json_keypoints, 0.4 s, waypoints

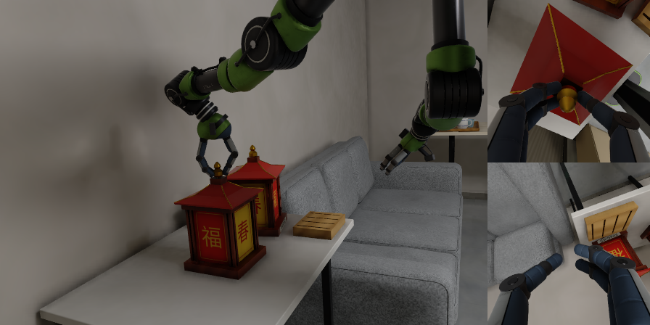R 248 -486 978, 65 -2 -76, 20 97 15, 16, tips 0 -17 145, 12 16 147, -12 16 147. L 619 -35 1066, -1 1 -100, -90 -43 0, 20, tips 0 19 146, 12 -18 146, -12 -18 146. Base. Camera 36 901 1299, 46 -86 -19, -89 -46 -8
{"right": {"points": [170.4, -484.5, 1068.8, 244.7, -503.7, 974.8, 251.8, -469.0, 980.2], "thumb": [0.0, -17.0, 145.2], "index": [11.5, 15.9, 146.6], "middle": [-11.5, 15.9, 146.6]}, "left": {"points": [619.4, -35.9, 1185.7, 600.8, -43.8, 1065.8, 636.7, -26.8, 1065.7], "thumb": [0.0, 18.9, 145.5], "index": [11.5, -18.1, 146.2], "middle": [-11.5, -17.6, 146.3]}, "base": [0.0, 0.0, 0.000]}

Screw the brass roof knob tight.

{"right": {"points": [170.4, -484.3, 1068.6, 244.9, -503.4, 974.8, 252.0, -468.9, 980.2], "thumb": [0.0, -16.6, 145.2], "index": [11.5, 16.3, 146.6], "middle": [-11.5, 16.4, 146.6]}, "left": {"points": [620.1, -34.7, 1185.7, 611.6, -54.6, 1065.7, 629.5, -14.1, 1065.8], "thumb": [0.0, 21.1, 145.6], "index": [11.5, -20.6, 146.2], "middle": [-11.5, -19.1, 146.3]}, "base": [0.3, -0.1, 0.000]}
